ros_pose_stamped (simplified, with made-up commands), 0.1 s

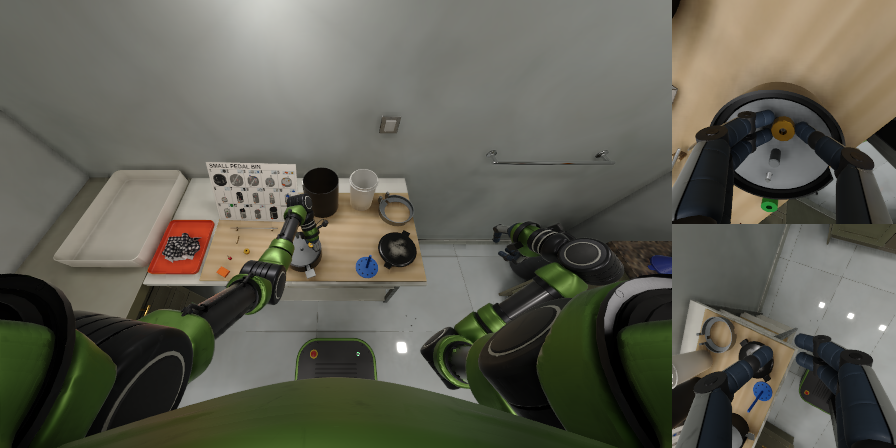R 404 -498 1216, 31 -15 -94, -87 -45 -22, 24, tips 0 -21 145, 12 20 146, -12 20 146. L 556 106 926, 5 4 -100, -86 -51 -6, 23, tips 0 21 145, 12 -19 146, -12 -19 147. Base. Head 0 58. Camera 103 -1 1822, 53 0 -85, 0 -100 0
right_pose: {position: {x: 0.4038, y: -0.4985, z: 1.2160}, orientation: {x: -0.833, y: 0.525, z: -0.175, w: 0.022}}
right_gripper: {position: 0.0240}
right_thumb: {thumb_x: 0.0000, thumb_y: -0.0210, thumb_z: 0.1452}
right_index: {index_x: 0.0115, index_y: 0.0200, index_z: 0.1463}
right_middle: {middle_x: -0.0115, middle_y: 0.0201, middle_z: 0.1462}
left_pose: {position: {x: 0.5561, y: 0.1065, z: 0.9259}, orientation: {x: -0.868, y: 0.496, z: -0.012, w: 0.028}}
left_gripper: {position: 0.0227}
left_thumb: {thumb_x: 0.0000, thumb_y: 0.0208, thumb_z: 0.1449}
left_index: {index_x: 0.0115, index_y: -0.0188, index_z: 0.1456}
left_middle: {middle_x: -0.0115, middle_y: -0.0192, middle_z: 0.1468}
base: {forward: 0.0000, left: 0.0000, turn_left: 0.000}
head: {pan: 0.000, tilt: 1.012}

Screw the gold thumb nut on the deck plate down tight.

right_pose: {position: {x: 0.4037, y: -0.4987, z: 1.2158}, orientation: {x: -0.833, y: 0.525, z: -0.176, w: 0.021}}
right_gripper: {position: 0.0246}
right_thumb: {thumb_x: 0.0000, thumb_y: -0.0212, thumb_z: 0.1450}
right_index: {index_x: 0.0115, index_y: 0.0204, index_z: 0.1462}
right_middle: {middle_x: -0.0115, middle_y: 0.0199, middle_z: 0.1462}
left_pose: {position: {x: 0.5563, y: 0.1057, z: 0.9262}, orientation: {x: -0.978, y: 0.206, z: -0.003, w: 0.029}}
left_gripper: {position: 0.0272}
left_thumb: {thumb_x: 0.0000, thumb_y: 0.0226, thumb_z: 0.1449}
left_index: {index_x: 0.0115, index_y: -0.0213, index_z: 0.1457}
left_middle: {middle_x: -0.0115, middle_y: -0.0212, middle_z: 0.1458}
base: {forward: -0.0001, left: 0.0001, turn_left: 0.000}
